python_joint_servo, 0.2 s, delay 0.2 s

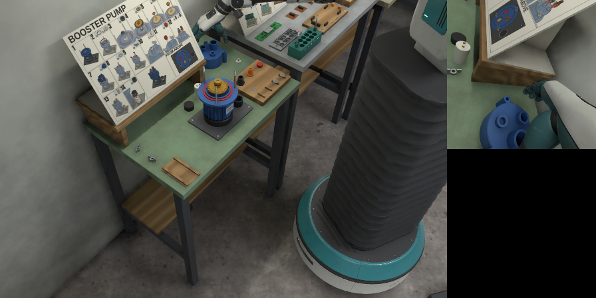R joints 15 48 63 55 -51 -16, 457 -610 870, -1 0 -100, 99 -13 -1, 96, tips 15 -18 120, 21 111 122, 4 112 122, -12 113 119, -28 110 98. Torso joints 430. Base. Camera 949 658 1898, -25 -58 -77, -92 40 0
arm.servo_j([0.263, 0.841, 1.106, 0.961, -0.888, -0.272])
arm.gripper.move(0.096)
arm.move_thumb(0.015, -0.018, 0.120)
arm.move_index(0.021, 0.111, 0.122)
arm.move_middle(0.004, 0.112, 0.122)
arm.move_ring(-0.012, 0.113, 0.119)
arm.move_little(-0.028, 0.110, 0.098)
torso.move(0.430)
base.move(0.000, 0.000, 0.000)

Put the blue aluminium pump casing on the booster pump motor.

arm.servo_j([0.333, 0.811, 0.981, 0.992, -0.863, -0.399])
arm.move_thumb(0.015, -0.019, 0.120)
arm.move_index(0.021, 0.112, 0.121)
arm.move_ring(-0.013, 0.113, 0.118)
